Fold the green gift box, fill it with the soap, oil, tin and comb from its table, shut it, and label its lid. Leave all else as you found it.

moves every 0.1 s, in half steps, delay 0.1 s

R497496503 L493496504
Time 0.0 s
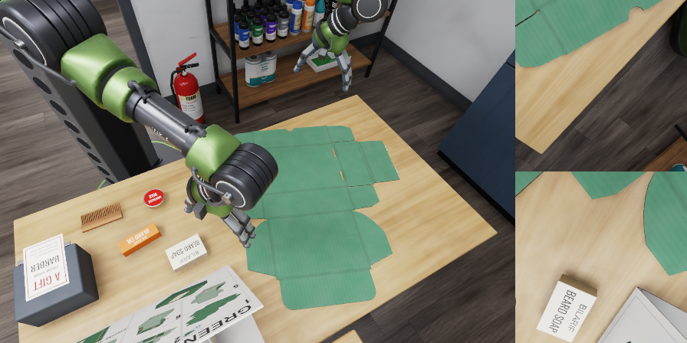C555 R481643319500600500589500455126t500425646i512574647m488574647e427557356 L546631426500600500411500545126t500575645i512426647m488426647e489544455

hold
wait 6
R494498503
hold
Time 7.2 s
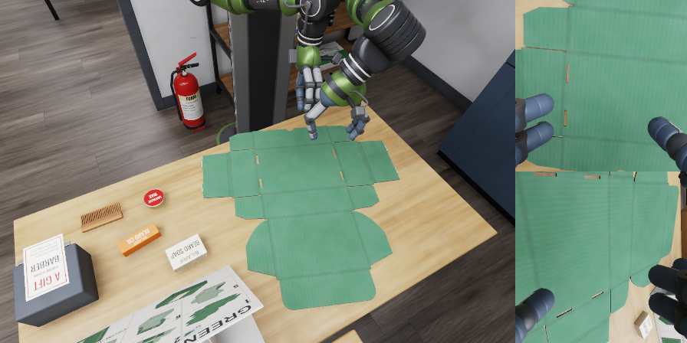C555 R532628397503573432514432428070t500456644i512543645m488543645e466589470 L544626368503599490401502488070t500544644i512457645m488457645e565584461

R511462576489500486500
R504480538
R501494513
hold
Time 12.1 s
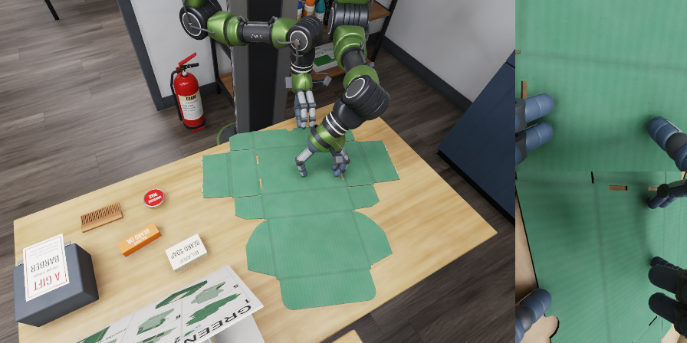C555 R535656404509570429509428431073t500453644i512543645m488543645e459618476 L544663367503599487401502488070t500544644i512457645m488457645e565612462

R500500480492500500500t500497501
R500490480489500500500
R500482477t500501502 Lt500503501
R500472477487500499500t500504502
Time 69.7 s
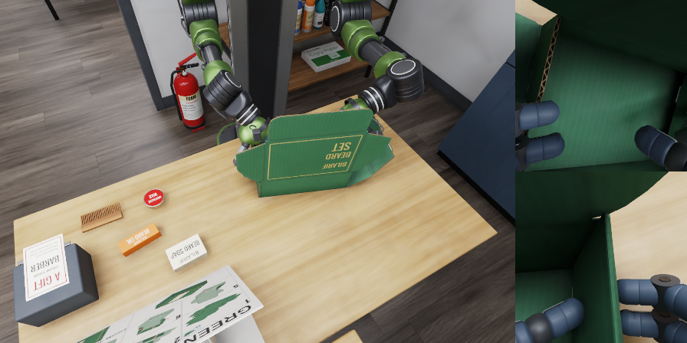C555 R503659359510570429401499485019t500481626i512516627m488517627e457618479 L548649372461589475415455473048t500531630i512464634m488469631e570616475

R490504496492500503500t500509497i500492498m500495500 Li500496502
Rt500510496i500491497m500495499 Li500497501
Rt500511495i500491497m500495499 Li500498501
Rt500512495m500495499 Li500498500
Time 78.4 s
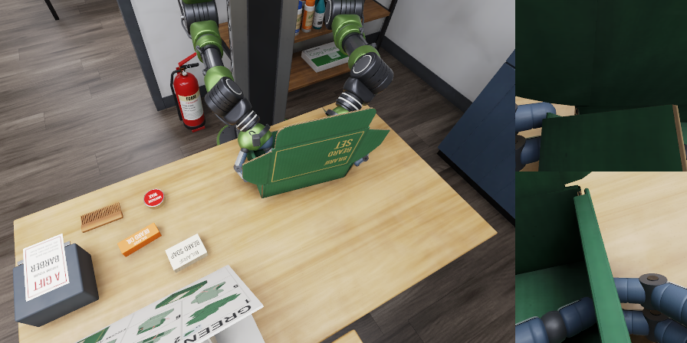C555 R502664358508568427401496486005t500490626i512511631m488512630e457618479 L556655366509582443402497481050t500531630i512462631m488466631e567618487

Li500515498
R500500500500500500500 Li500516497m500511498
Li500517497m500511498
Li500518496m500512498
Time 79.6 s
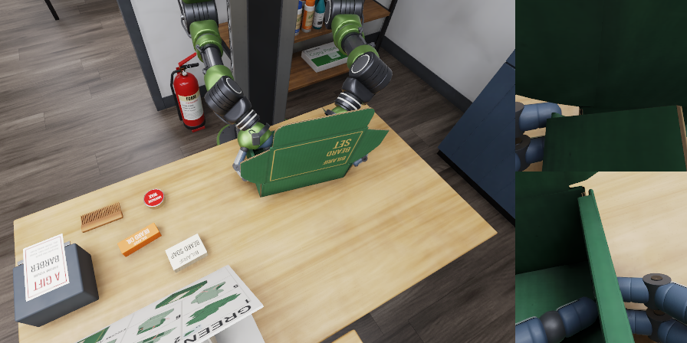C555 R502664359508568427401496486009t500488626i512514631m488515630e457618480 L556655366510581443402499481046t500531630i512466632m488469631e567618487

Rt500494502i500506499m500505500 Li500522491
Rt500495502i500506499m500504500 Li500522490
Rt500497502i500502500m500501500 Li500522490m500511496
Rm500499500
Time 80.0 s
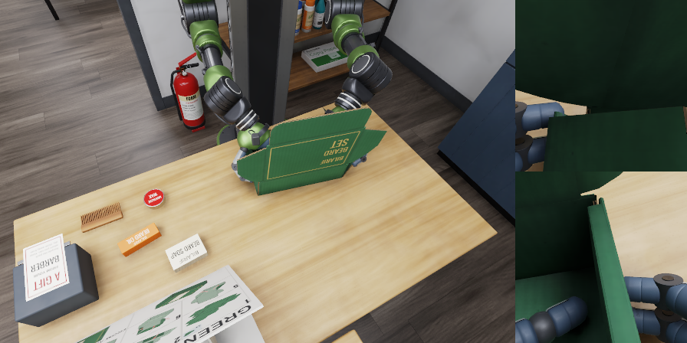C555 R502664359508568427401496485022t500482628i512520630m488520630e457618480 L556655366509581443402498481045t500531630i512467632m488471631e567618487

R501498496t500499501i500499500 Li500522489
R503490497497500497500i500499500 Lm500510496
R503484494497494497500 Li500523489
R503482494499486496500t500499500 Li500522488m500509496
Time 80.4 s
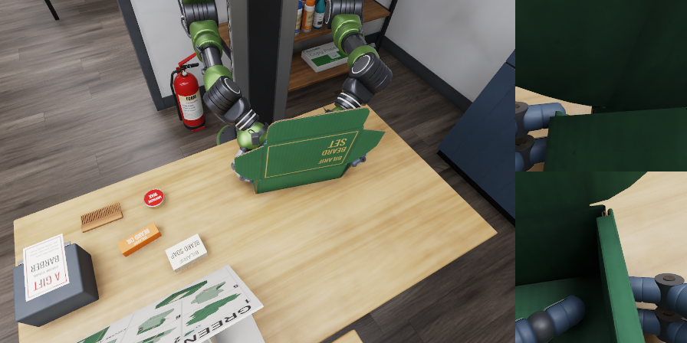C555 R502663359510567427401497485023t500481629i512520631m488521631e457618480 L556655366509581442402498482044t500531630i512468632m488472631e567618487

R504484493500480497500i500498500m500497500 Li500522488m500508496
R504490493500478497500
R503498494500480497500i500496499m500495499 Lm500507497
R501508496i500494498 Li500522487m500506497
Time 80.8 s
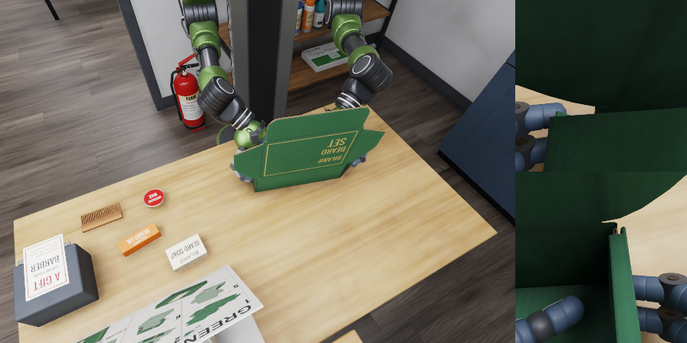C555 R503661358518567428403498475026t500480629i512523632m488522632e457618478 L556656366508581442401498483043t500531630i512469632m488472630e567618487

R501514499m500494498
R501520499500496497500i500493497m500494498 Lm500505497
R503524500i500492497m500493497
Ri500491497 Li500522486m500504497
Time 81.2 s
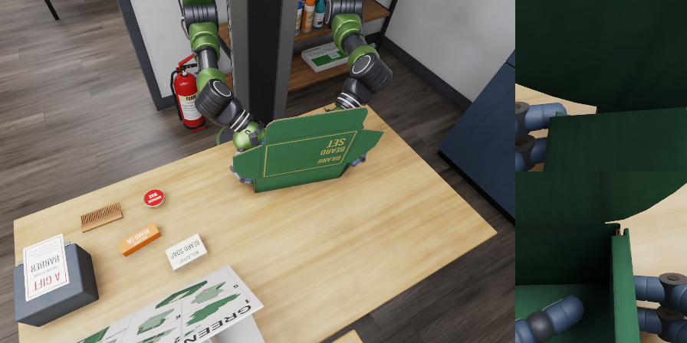C555 R503662358520568429404499472026t500480629i512523632m488522631e458618477 L556656366508581442402498483043t500531630i512469631m488472630e567618487

Ri500491497m500492497
Ri500490497
Lm500504498
R503520500i500490496m500492497 Lm500503498
Ri500489496
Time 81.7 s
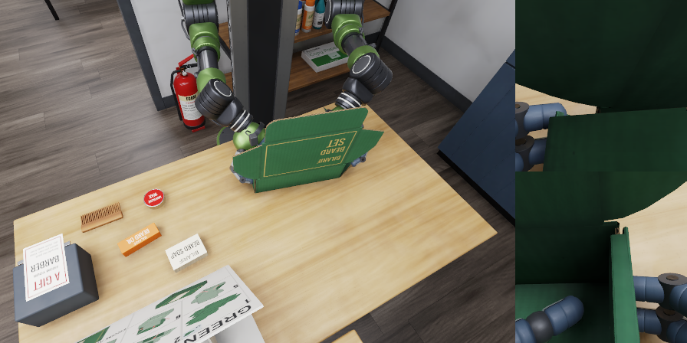C555 R502662358519569430404498472025t500480629i512522631m488521631e458618476 L556656366508581442402498483044t500531630i512469631m488472630e567618487

Rm500491497 L492518503487502501500m500503499
Ri500488496 L493510501492500500500m500502499
L494504500494500500500
Ri500488496m500491497 L497498500494500500500
Ri500488496 L499494501m500501500
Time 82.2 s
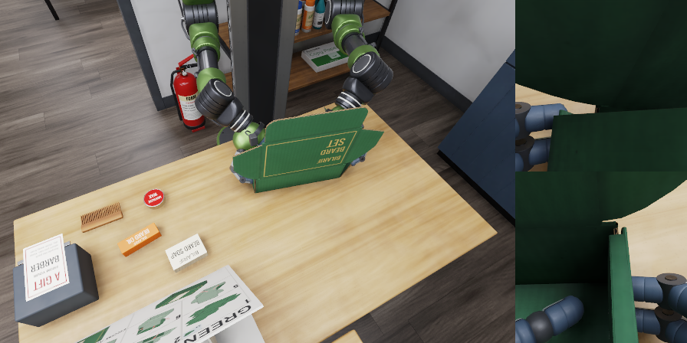C555 R502662358519569430404498473024t500480629i512521631m488520631e458618476 L555655367508582444402498483043t500531630i512471630m488472629e567618486

Ri500488496 L499492501m500499501
L499496501i500516490m500498502
Ri500488495 L499502501493502499500i500512493m500497501
Rm500492496 Li500508496
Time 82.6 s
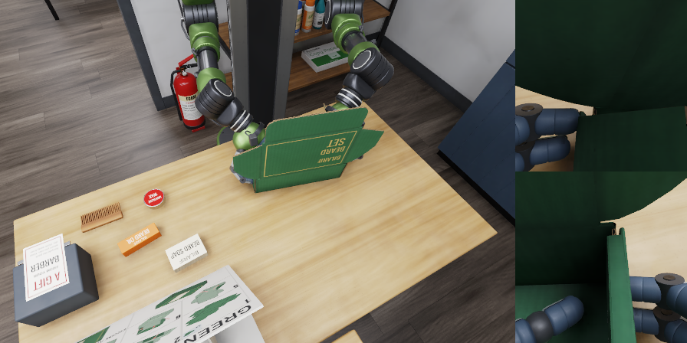C555 R502662358518569430404498473023t500480629i512520631m488519631e458618476 L555653367508582444402498482038t500531630i512480625m488472630e567618487

Ri500488495 Li500506497
Li500503498
Li500502500
R503514503t500492500i500496496m500500497 Li500500501
R501500504t500491500i500499496m500503497 Li500498502
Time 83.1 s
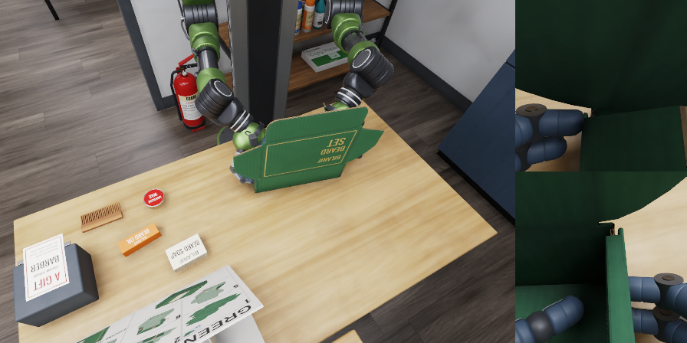C555 R502662358518569430404498473023t500480629i512520631m488519631e458618476 L555652367509582443402498482038t500531630i512481624m488470630e567618487

R496480510499496496500i500501496m500505497 Li500496504
R486454523507502499500i500501497m500505499 Li500495504
R481426538518508501500i500501498m500505500 Li500495504
R480402551533508507500i500504501m500505502 Li500496503
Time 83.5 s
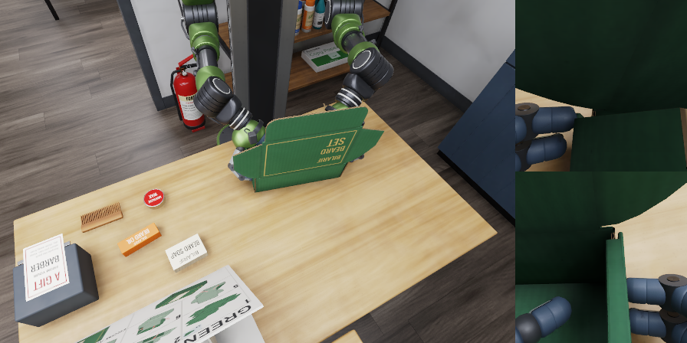C555 R502659359519570431404499473034t500471629i512521628m488523628e458618478 L555653367508581442402498482041t500531630i512475628m488470630e567618488

R503406554544508513500i500506503m500503502 Li500497502
R545430548549506519500m500502502 Li500497501
R582478537548504523500 Li500498500
R596530526538502521500
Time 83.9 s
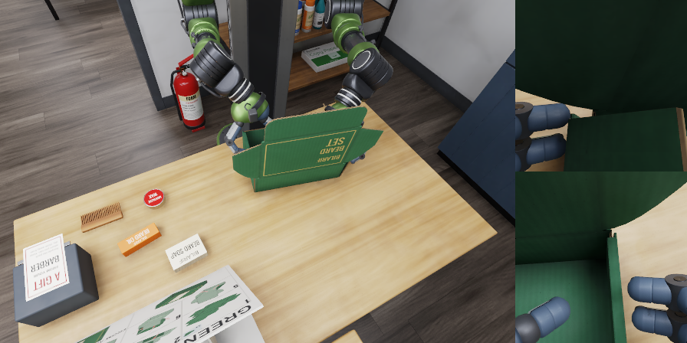C555 R502645368511585448403499477039t500471629i512526630m488528630e458618474 L555653367508581442402498483043t500531630i512471631m488470630e567618488

R581574516527500516500
R548604509
R520608503
R504592501500500500500
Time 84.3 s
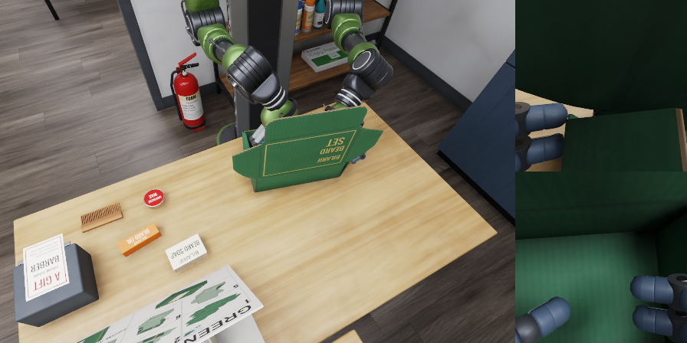C555 R516654371501594465403493477040t500471629i512527630m488528630e463617465 L555653367508581442402497483044t500531630i512470631m488470630e567618488

R499568501
R499552501
R499540501 L500498506
R497540503 L499488510
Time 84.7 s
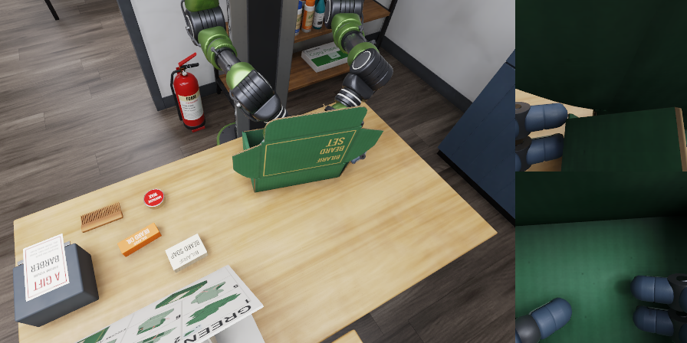C555 R517666371502593465403493477039t500472627i512527630m488529630e463617465 L555653367508581442402498483044t500531630i512470631m488470630e567618488

R494538503i500499500m500499502 L496478516
Rt500501502i500497499m500496502 L494466520
Rt500504501i500495498m500494501 L496458524
Rt500506500i500494498m500492501 L496452527
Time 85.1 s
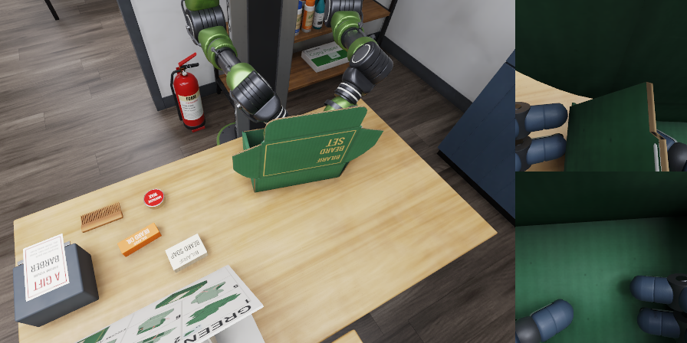C555 R517667371503593464403494477038t500474626i512527630m488531628e463617465 L555649370508581441402498483044t500531630i512470631m488470630e567618490

Ri500496499m500493501 L497444531503498506500
Rt500502502i500499500 L498434535506498514500
Rt500498504i500502501m500496504 L508428540511496528500
Rt500496504i500503501m500497504 L530426544518498547500
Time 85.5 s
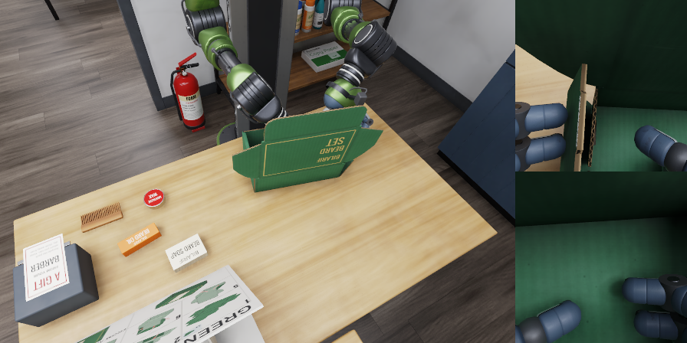C555 R517667371502593465403493477029t500479623i512522628m488528625e463617465 L554640375506581442402495482044t500531630i512470631m488469630e567618493

Rt500496505m500498505 L559436543524500561500
Rt500495505i500503501 L596458540525508568500
Rt500495505m500499505 L617480536522512568500
Ri500502501 L620494530518514561500
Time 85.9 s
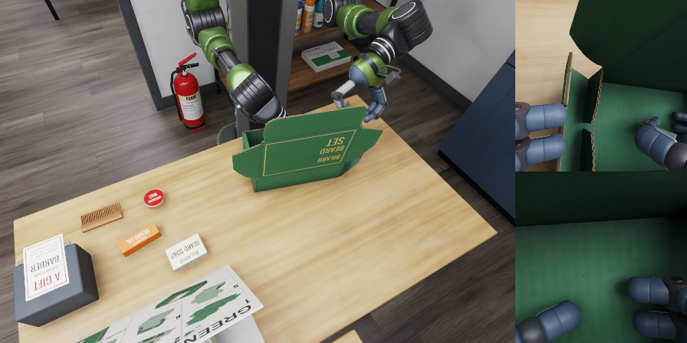C555 R517667371502593464403493477031t500478624i512524629m488527626e463617465 L562629383479585453408466480044t500531630i512470631m488470630e568618490

Rt500494505m500500505 L598498522514510545500
Ri500502500 L559500512508506525500
hold
Ri500501500
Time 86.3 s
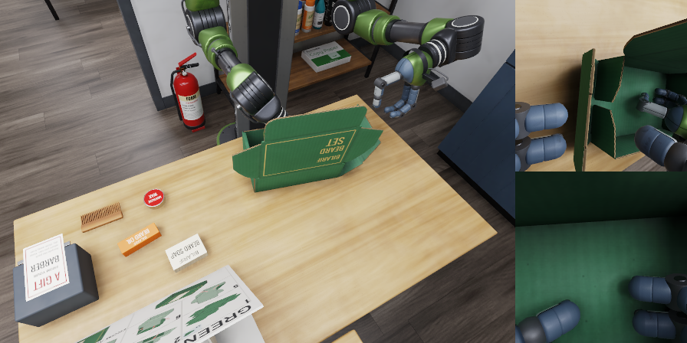C555 R517667371502593464403493477032t500478624i512526630m488527626e463617465 L578628388451579462421442482044t500531630i512470631m488470630e574617482

hold
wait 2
L500500497
Rm500501504 L501500496
hold
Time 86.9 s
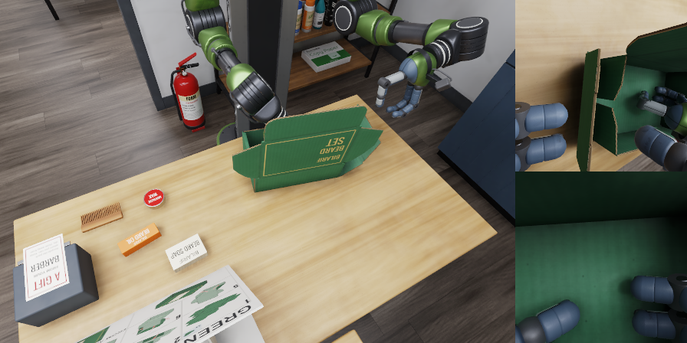C555 R517667371502593464403493477033t500478624i512527630m488527626e463617465 L579628388451578463421441481044t500531630i512470631m488470630e575617482

L501500499
hold
hold
hold
L518528499500502508500
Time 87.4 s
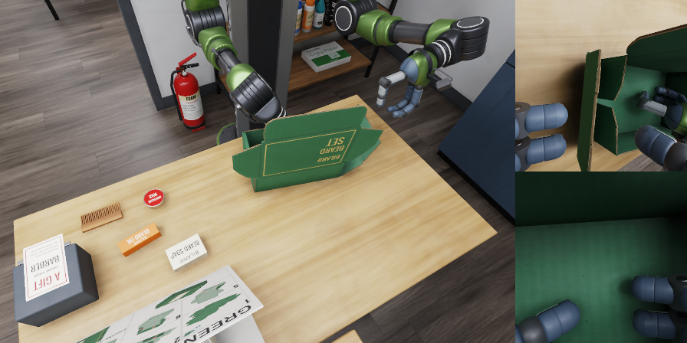C555 R517667371502593464403493477033t500478624i512527630m488527626e463617465 L579628388451578463421441481044t500531630i512470631m488470630e575617481

L538558499500504517500
L552588499500504523500
L554604497500504523500
L535610496500504517500
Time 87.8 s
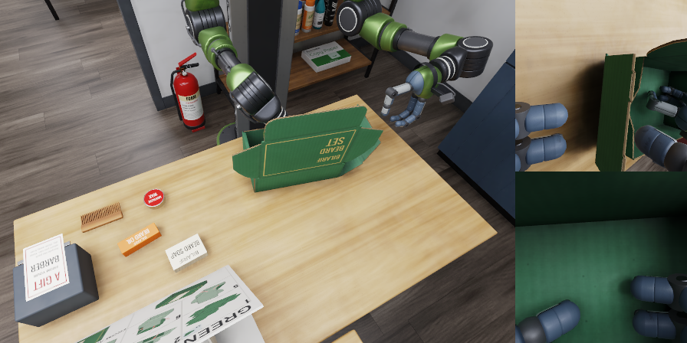C555 R517667371502593464403493477033t500478624i512527630m488527626e463617465 L586638388442573463427434483044t500531630i512470631m488470630e577616480

L509602494499502510500
L470572487497500506500
L439540481497496503500
L419514479497496503500
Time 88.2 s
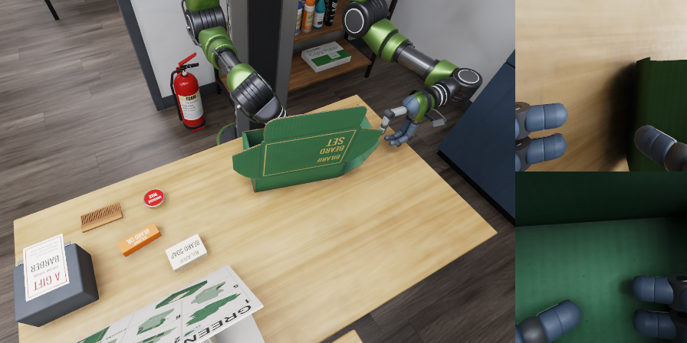C555 R517667371502593464403493477032t500478624i512527630m488527626e463617465 L586653387437568463432428485044t500531630i512470631m488470630e581615476

L412502477496494504500
L412494474491492506500
L414490476489490508500
L417486478486488511500
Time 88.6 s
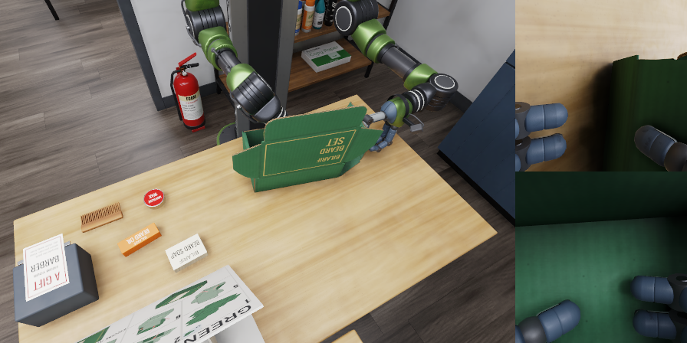C555 R517667371502593464403493477032t500478624i512527630m488527626e463617465 L571654383436565459434426485044t500531630i512470631m488470630e575617480

L424484480486488511500
L448488484490490510500
hold
hold
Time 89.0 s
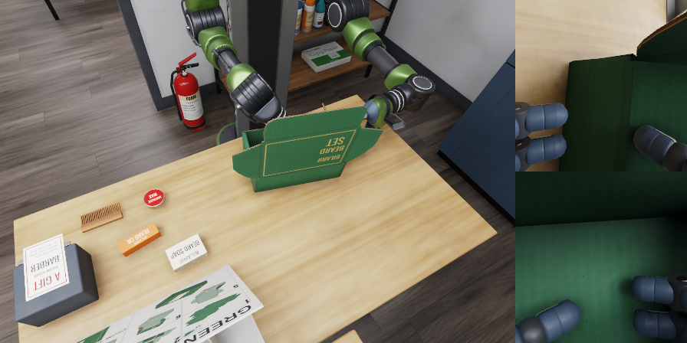C555 R517667371502593464403493477032t500478624i512527630m488527626e463617465 L560651380436558450440421486044t500531629i512470631m488470630e570617486

L499502499t500501500
L499502499
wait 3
L499502499
hold
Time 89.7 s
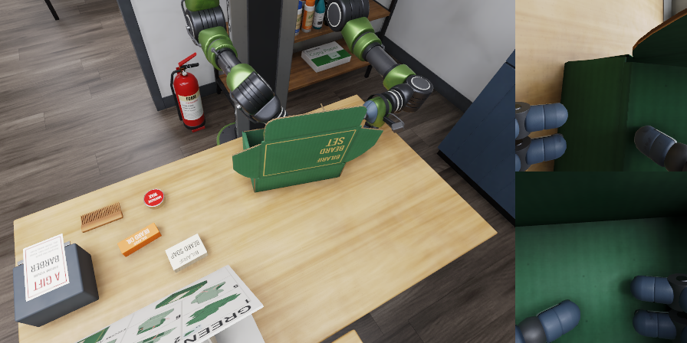C555 R517667371502593464403493477032t500478624i512527630m488527626e463617465 L559651380435557450441421486044t500531629i512470631m488470630e570618487

hold
L476498493496496499500
L458494489492490494500t500501501
L451496484490486484500
L458502486492486472500
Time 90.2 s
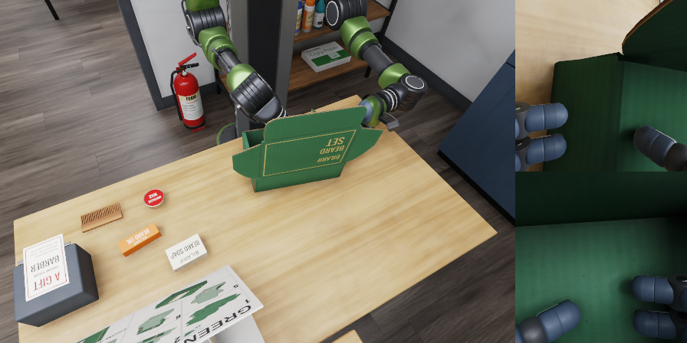C555 R517667371502593464403493477032t500478624i512527630m488527626e463617465 L555650379438557446440421486044t500530629i512470631m488470630e569618489

L470510487494486460500
L480514489497488455500
L489516491499490450500
L490518490500490452500m500501501
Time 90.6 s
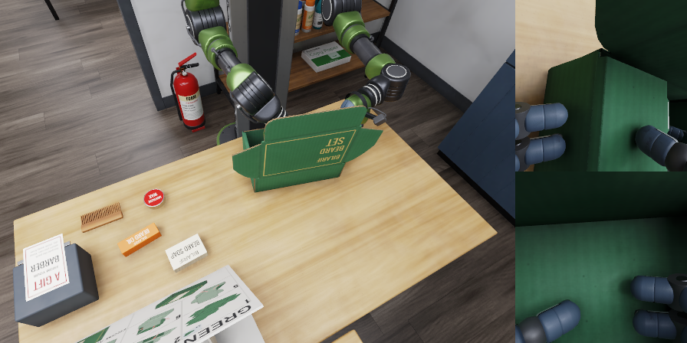C555 R517667371502593464403493477032t500478624i512527630m488527626e463617465 L551651377457567440425437483045t500532630i512470631m488469630e566618495

L492520491499492453500
L492518491497492455500
L493518493497494455500t500499500
L494516491499494456500m500502500
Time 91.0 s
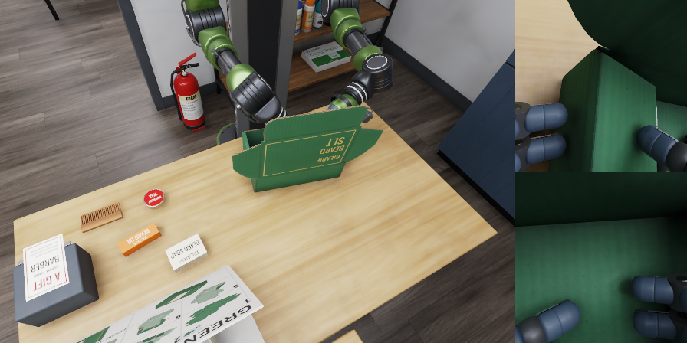C555 R517667371502593464403493477032t500478624i512527630m488527626e463617465 L550654376480576438411460480046t500532630i512470631m488469631e566618499

L496516493499496459500
L496514493499498462500t500499500
L496514493499498462500
L496512493499498465500
